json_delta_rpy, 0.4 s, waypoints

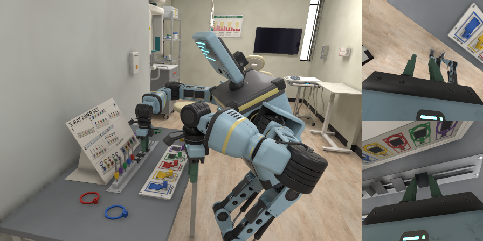R 542 -132 26, 0 0 -100, -34 -94 0, 30. L 379 381 173, 1 0 -100, 0 -100 0, 32. Base. Camera 512 1057 605, -13 -93 -33, -99 12 3

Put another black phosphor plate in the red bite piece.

{"right": {"position": {"x": -12.0, "y": 20.3, "z": 12.3}, "rotation": {"roll": 0.0, "pitch": 0.1, "yaw": 9.5}, "grip": 0.23}, "left": {"position": {"x": 0.0, "y": 0.1, "z": -0.3}}, "base": {"forward": 0.0, "left": -0.1, "turn_left": 0.0}}
